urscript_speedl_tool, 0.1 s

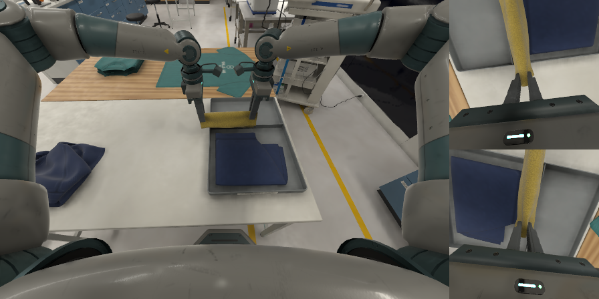R 116 437 491, -5 100 0, -6 0 100, 14. L -94 438 479, 5 100 0, 5 0 -100, 17. Base. Head 0 54. Camera 1384, 0 82 58, 100 0 0

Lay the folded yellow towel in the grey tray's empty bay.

speedl(in_tool([-0.108, 0.112, -0.004, 0.00, 0.00, 0.00]), a=5) # right
rq_move(235) # right
speedl(in_tool([0.099, -0.111, 0.007, 0.00, 0.00, 0.00]), a=5) # left
rq_move(229) # left
set_base([0.000, 0.000, 0.00])
set_head([0.00, 0.00])
